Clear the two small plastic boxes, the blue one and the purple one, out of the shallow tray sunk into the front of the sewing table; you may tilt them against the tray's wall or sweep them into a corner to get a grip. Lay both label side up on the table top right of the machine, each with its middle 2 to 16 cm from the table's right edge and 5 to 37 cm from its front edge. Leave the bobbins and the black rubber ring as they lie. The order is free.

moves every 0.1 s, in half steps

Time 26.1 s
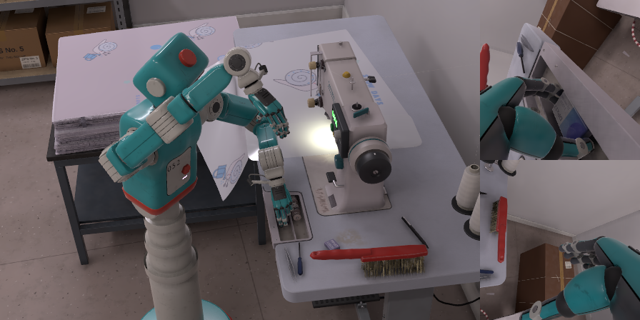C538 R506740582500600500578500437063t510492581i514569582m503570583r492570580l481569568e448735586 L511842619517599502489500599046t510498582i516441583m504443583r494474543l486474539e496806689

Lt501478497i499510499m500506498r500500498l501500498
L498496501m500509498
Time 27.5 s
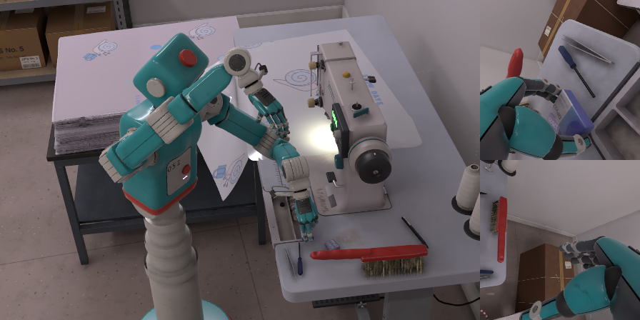C538 R506740582500600500578499437063t510492581i514569582m503570583r492570580l481569568e448735586 L526831591517599502489500599041t510494582i516443583m504443582r494473538l486473534e505808658

L515518470
L506526484
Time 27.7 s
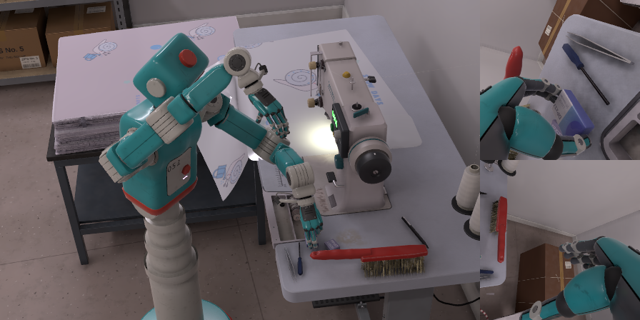C538 R506740582500600500578499437063t510492581i514569582m503570583r492570580l481569568e448735586 L528833588517599502489500599041t510494582i516443583m504443582r494473538l486473534e504808654

L500524496
L498516501
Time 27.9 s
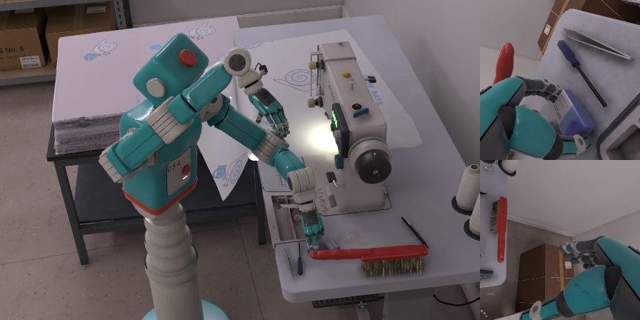C538 R506740582500600500578499437063t510492581i514569582m503570583r492570580l481569568e448735586 L529836587517599502489500599041t510494582i516443583m504443582r494473538l486473534e504808653

hold
L496502502
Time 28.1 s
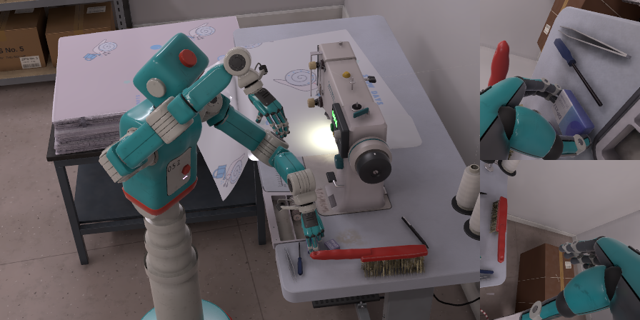C538 R506740582500600500578499437063t510492581i514569582m503570583r492570580l481569568e448735586 L529837587517599502489500599041t510494582i516443583m504443582r494473538l486473534e503809653

hold
hold
L497498499502500499500t501490500i500505500m500505500
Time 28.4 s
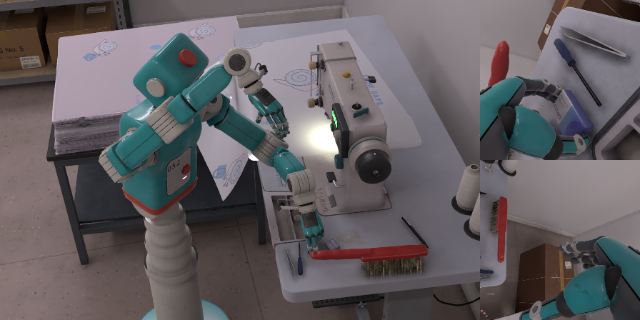C538 R506740582500600500578499437063t510492581i514569582m503570583r492570580l481569568e448735586 L529837587517599501489501599041t510494582i516443583m504443582r494473538l486473534e503809654

Lt500501500i501500500m500501500
L498496501t500502500i500498500m500498500
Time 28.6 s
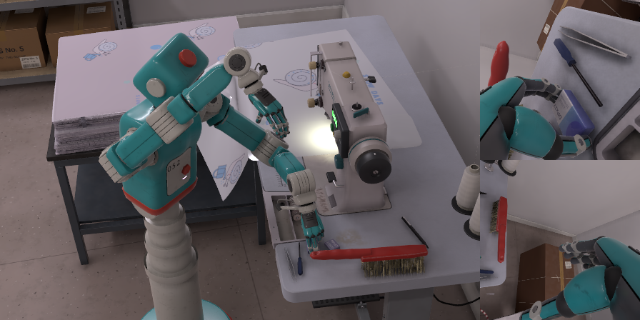C538 R506740582500600500578500437063t510492581i514569582m503570583r492570580l481569568e448735586 L529837587517599502489500599043t510495582i516443583m505443583r494473538l486473534e503809653

L496494502t500503500i500495500m500496500
L496488502t500510500i499490500m500489500r500500501l500500501
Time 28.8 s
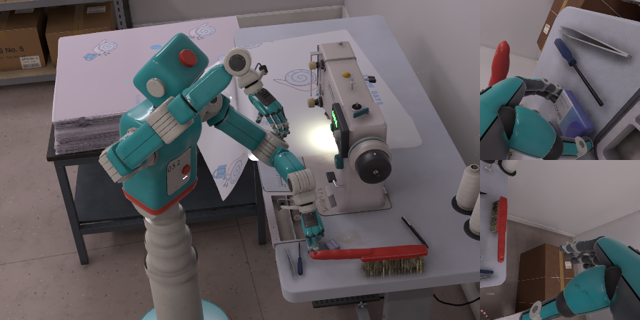C538 R506740582500600500578500437063t510492581i514569582m503570583r492570580l481569568e448735586 L529837587517599502489500599046t510497582i516441583m505441582r494473538l486473534e504809653

L496478502i499493500m500491500l500501502
L497466499t500506500i500496500m500495500r500501504
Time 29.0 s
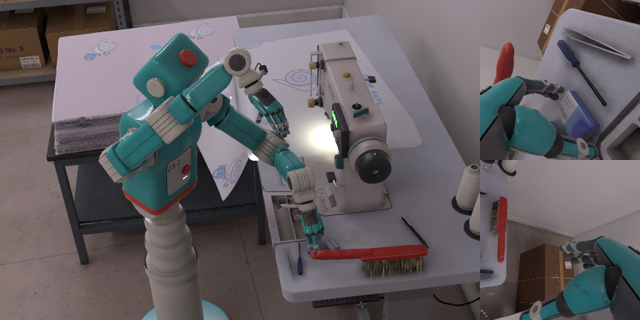C538 R506740582500600500578500437063t510492581i514569582m503570583r492570580l481569568e448735586 L529834587517598502489500599060t510504582i516434583m505434583r494473539l486474535e504808653

L497458499l500501504
L496450502l500500503
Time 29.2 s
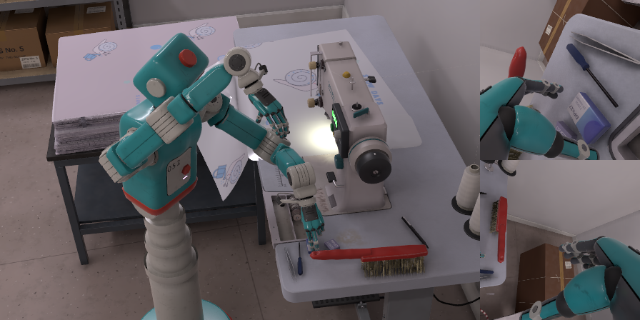C538 R506740582500600500578499437063t510492581i514569582m503570583r492570580l481569568e448735586 L529830587517599502489500599062t510505582i516433583m505433583r494474541l486474537e505806653

L496444502r499500502
L497448499l500500501
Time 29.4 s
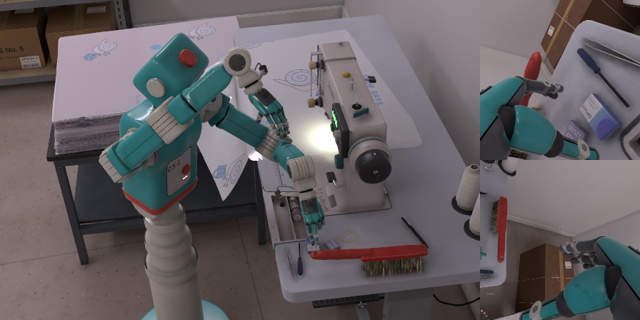C538 R506740582500600500578500437063t510492581i514569582m503570583r492570580l481569568e448735586 L529824587517598502489500599062t510505582i516434583m505433583r494474542l486474539e506804652

L497454499r500500501
L496462502
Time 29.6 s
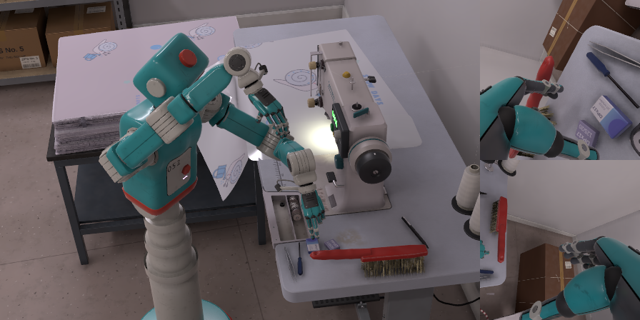C538 R506740582500600500578499437063t510492581i514569582m503570583r492570580l481569568e448735586 L529819587517598502489500599062t510505582i516434583m505433583r493474543l486474539e507802651

L496472502
L496484500
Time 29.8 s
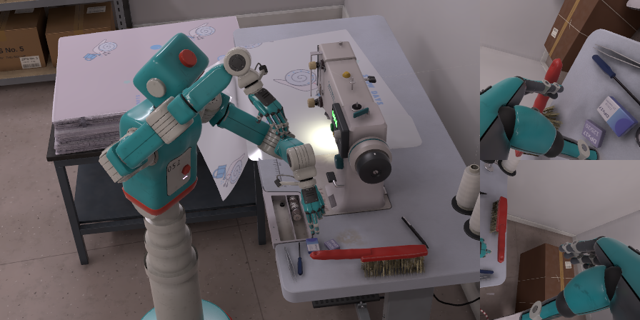C538 R506740582500600500578500437063t510492581i514569582m503570583r492570580l481569568e448735586 L529816587517598502489500599062t510505582i516434583m505433583r494474543l486474539e508801651

hold
hold
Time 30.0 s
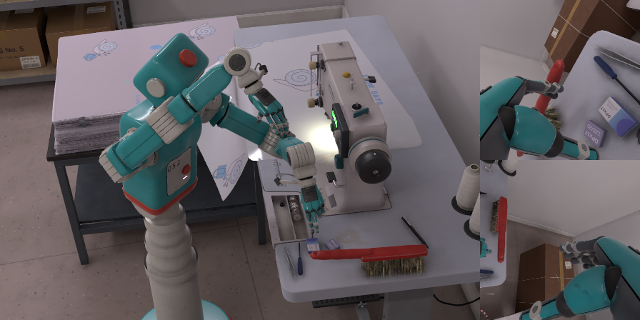C538 R506740582500600500578500437063t510492581i514569582m503570583r492570580l481569568e448735586 L529816587517599502489500599062t510505582i516434583m505433583r494474543l486474539e508801651

L498500501
hold
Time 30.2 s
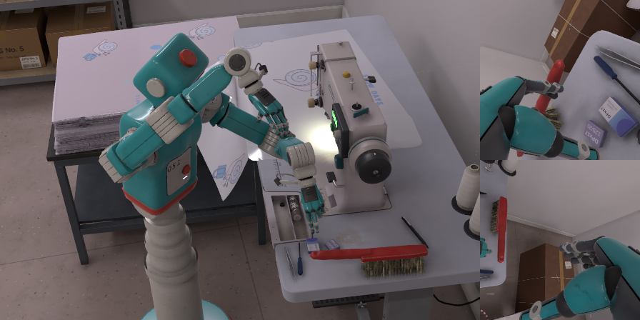C538 R506740582500600500578500437063t510492581i514569582m503570583r492570580l481569568e448735586 L529816587517599502489500599062t510505582i516434583m505433583r494474543l486474539e508801651

hold
hold
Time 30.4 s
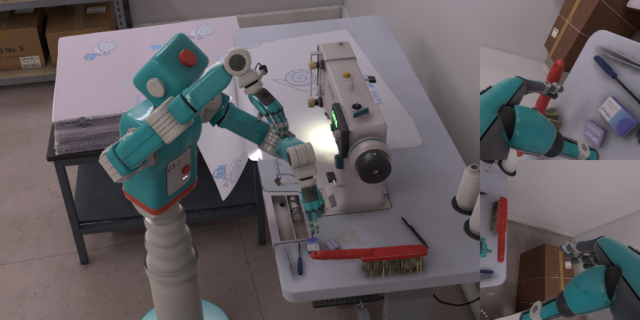C538 R506740582500600500578499437063t510492581i514569582m503570583r492570580l481569568e448735586 L529816587517599502489500599062t510505582i516434583m505433583r494474543l486474539e508801651

hold
hold
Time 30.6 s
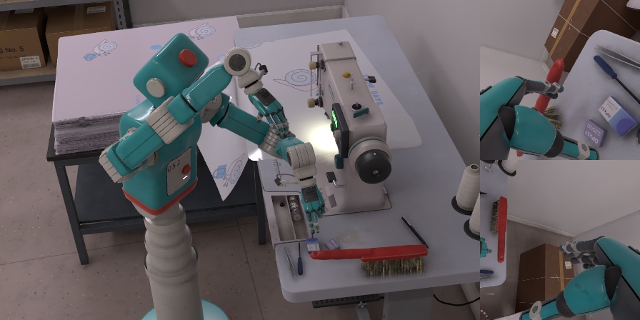C538 R506740582500600500578499437063t510492581i514569582m503570583r492570580l481569568e448735586 L529816587517599502489500599062t510505582i516434583m505433583r494474543l486474539e508801651

done
